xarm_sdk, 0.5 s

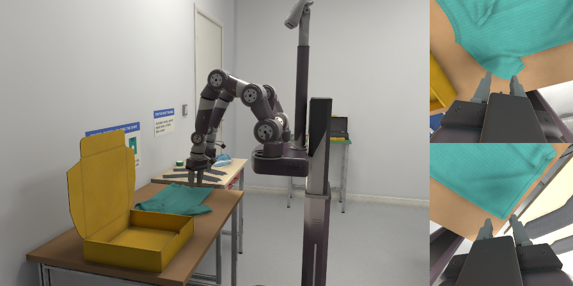R 455 -173 134, 10 6 -99, 73 -68 3, 43. L 402 152 140, 11 -4 -99, -46 -89 -2, 42. Base. Camera -119 1541 580, 29 -94 -16, -96 -29 0
right.set_servo_cartesian([455.3, -173.0, 133.6, 178.4, -6.5, 47.0])
right.set_gripper_position(385)
left.set_servo_cartesian([402.2, 152.1, 139.5, -178.9, -6.6, -27.7])
left.set_gripper_position(380)
base.move(0.0, 0.0, 0.0)

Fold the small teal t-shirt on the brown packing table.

right.set_servo_cartesian([442.0, -179.1, 111.1, 179.2, -4.0, 65.8])
right.set_gripper_position(358)
left.set_servo_cartesian([377.6, 139.4, 117.5, -179.4, -4.5, -39.1])
base.move(0.1, 0.0, 0.0)
